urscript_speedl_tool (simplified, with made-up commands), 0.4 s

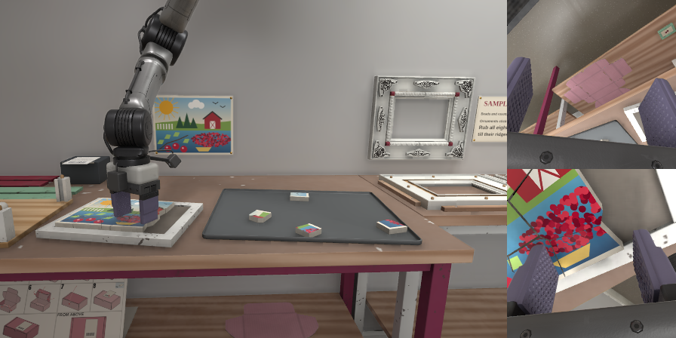R -239 240 664, 0 100 0, 87 0 -49, 66. L -257 16 270, 0 100 0, -70 0 71, 94. Base. Camera 292, 0 21 98, 100 -1 0

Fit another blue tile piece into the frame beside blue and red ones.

right: speedl(in_tool([0.189, 0.095, -0.020, 0.00, 0.00, -0.12]), a=5)
right: rq_move(89)
left: speedl(in_tool([0.000, 0.000, 0.000, 0.00, 0.00, 0.00]), a=5)
left: rq_move(0)
set_base([0.000, 0.000, 0.000])
